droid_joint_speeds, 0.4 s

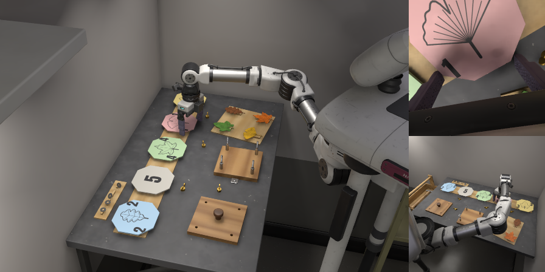R joints 31 104 -91 78 104 -91 31, 829 91 24, 0 0 -100, 27 -96 0, 110. Torso joints 516. Base. Camera -222 960 987, 60 -53 -60, -66 -75 1

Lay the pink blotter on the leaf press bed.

[0.00, 0.00, 0.01, 0.00, 0.00, -0.01, 0.00, 0.09, 0.000, 0.000, 0.000, 0.000]
